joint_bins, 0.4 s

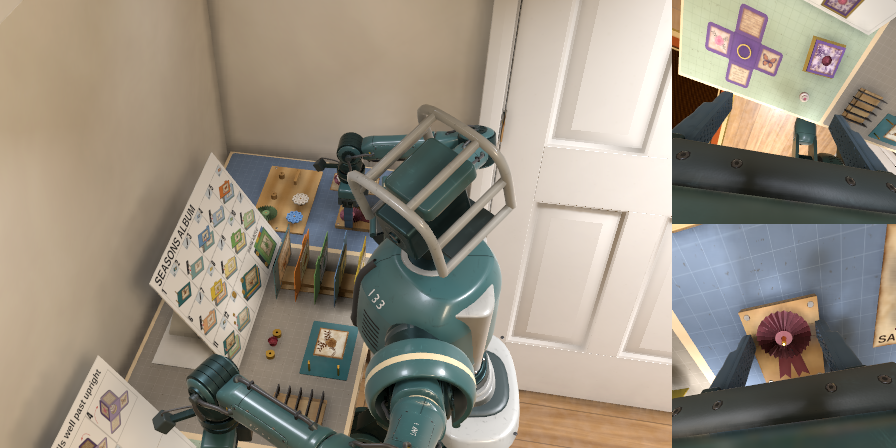R joints 104 126 -115 116 -103 81 1, 179 -546 23, 0 0 -100, -15 -99 0, 68. L joints -12 122 27 116 124 -87 36, 356 322 283, 0 0 -100, 0 -100 0, 110. Torso joints 355. Base. Camera 143 1019 1461, 4 -73 -69, -100 -3 -2

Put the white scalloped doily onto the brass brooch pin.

126 129 139 131 133 136 128 159 128 128 128 128 128 128 128 255 128 128 128 128
